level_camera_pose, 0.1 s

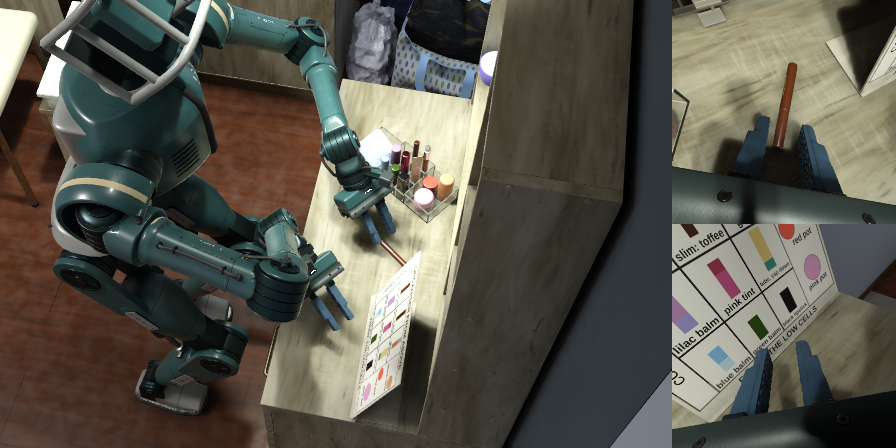R 23 1653 784, 57 48 -67, -76 1 -64, 24. L 109 1676 988, 42 77 -48, -76 1 -65, 28. Base. Camera 1722, 1 86 52, 100 -1 0
R506913446557548433424501436024 L527919497542577452424501435028 B500500500

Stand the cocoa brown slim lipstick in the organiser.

L527920497542577452424501435028
